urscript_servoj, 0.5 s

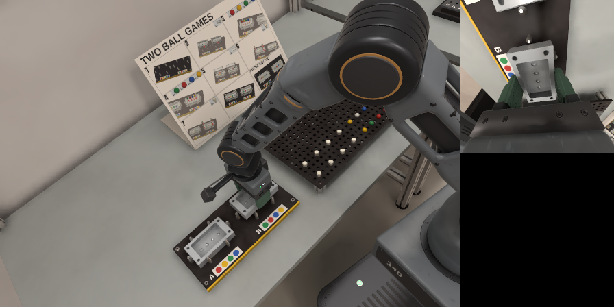R joints 56 35 109 -1 36 -65, 299 -362 28, -1 0 -100, 17 -99 0, 57. Torso joints 503. Base. Camera 459 50 751, -19 -59 -78, -83 52 -19
servoj([0.9832, 0.6116, 1.9085, -0.0202, 0.6251, -1.1332])
rq_move(100)
set_torso([0.503])
set_base([0.000, 0.000, 0.0000])

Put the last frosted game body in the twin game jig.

servoj([0.9832, 0.6686, 1.9032, -0.0219, 0.5726, -1.1312])
rq_move(130)
set_base([0.000, 0.000, 0.0005])
